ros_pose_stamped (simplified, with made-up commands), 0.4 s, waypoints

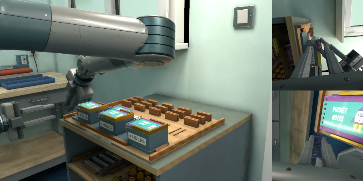R 488 60 82, 0 70 -72, -1 -72 -70, 20. L 411 66 75, 100 0 -1, 1 7 100, 34. Base. Camera 39 -821 360, 67 71 -23, 72 -69 -3
right_pose: {position: {x: 0.4877, y: 0.0599, z: 0.0821}, orientation: {x: -0.926, y: 0.004, z: -0.001, w: 0.376}}
right_gripper: {position: 0.0196}
left_pose: {position: {x: 0.4112, y: 0.0662, z: 0.0748}, orientation: {x: 0.484, y: 0.518, z: 0.480, w: 0.516}}
left_gripper: {position: 0.0342}
base: {forward: 0.0000, left: 0.0000, turn_left: 0.000}

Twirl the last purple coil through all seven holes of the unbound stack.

right_pose: {position: {x: 0.4877, y: 0.0598, z: 0.0821}, orientation: {x: -0.926, y: 0.004, z: -0.001, w: 0.376}}
right_gripper: {position: 0.0180}
left_pose: {position: {x: 0.4491, y: 0.0642, z: 0.0787}, orientation: {x: 0.486, y: 0.517, z: 0.478, w: 0.518}}
base: {forward: 0.0000, left: 0.0001, turn_left: 0.000}
